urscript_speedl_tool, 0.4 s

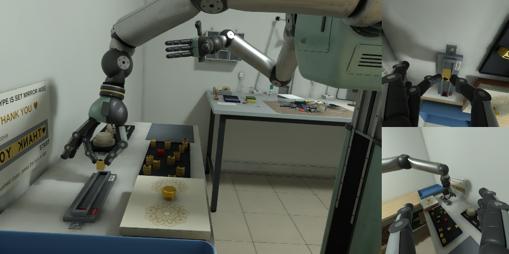R -11 28 1111, -45 7 -89, -88 12 45, 126, tips 0 -75 145, 23 74 147, 0 74 147, -23 74 147. L -198 288 692, -9 94 -33, 99 10 2, 13, tips 0 18 144, 23 -78 145, 0 -13 146, -23 -78 145. Base. Camera 1152, 2 27 96, 100 -7 0

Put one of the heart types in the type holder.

speedl(in_tool([0.000, 0.000, 0.000, 0.00, 0.00, 0.00]), a=5) # right
rq_move(0) # right
set_thumb([0.000, 0.000, 0.000]) # right
set_index([0.000, 0.000, 0.000]) # right
set_middle([0.000, 0.000, 0.000]) # right
set_ring([0.000, 0.000, 0.000]) # right
speedl(in_tool([0.003, 0.001, 0.006, 0.00, 0.00, 0.00]), a=5) # left
rq_move(255) # left
set_thumb([0.000, 0.000, 0.000]) # left
set_index([0.000, 0.000, 0.000]) # left
set_middle([0.000, 0.000, 0.000]) # left
set_ring([0.000, 0.000, 0.000]) # left
set_base([0.000, 0.000, 0.000])
